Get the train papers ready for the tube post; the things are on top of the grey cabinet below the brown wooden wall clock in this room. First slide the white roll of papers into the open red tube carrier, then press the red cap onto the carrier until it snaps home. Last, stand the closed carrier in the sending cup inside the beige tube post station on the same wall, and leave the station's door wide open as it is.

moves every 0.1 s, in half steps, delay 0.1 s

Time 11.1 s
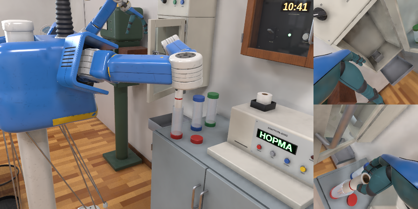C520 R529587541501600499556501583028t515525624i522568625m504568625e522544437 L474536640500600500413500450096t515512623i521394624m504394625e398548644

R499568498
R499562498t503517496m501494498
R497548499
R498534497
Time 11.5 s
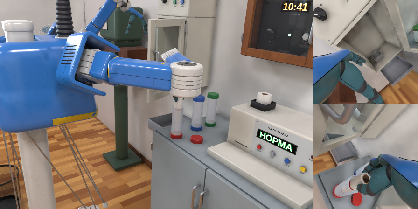C520 R529601541501600498556501583028t515525624i522568625m504568625e522551437 L474536640500600500413500450096t515512623i521394624m504394625e398548644

R498516497
hold
hold
hold
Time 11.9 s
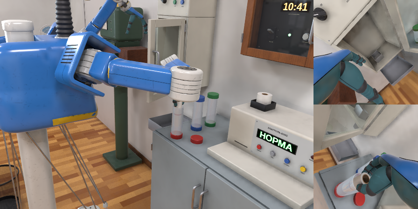C520 R529606541501600499556501583028t516525624i522568625m504568625e522554437 L474536640500600500413500450096t515512623i521394624m504394625e398548644

Rt501509498i499494499m500497499
Rt499500500i500499500m500499500
Rt500498500i500502500m500502500
Rt500496500i500504500m500504500
Rt500494500i500507500m500508500
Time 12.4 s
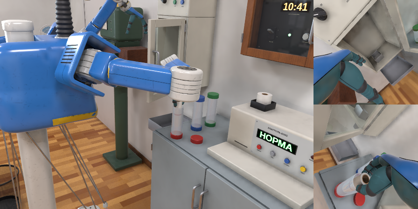C520 R529606541501600499556501583032t516523625i522570625m504570625e522554437 L474536640500600500413500450096t515512623i521394624m504394625e398548644

Rt500494500i500506500
Rt500497500i500503500
Rm500501500
R499488498t500490500i500510500m500510500
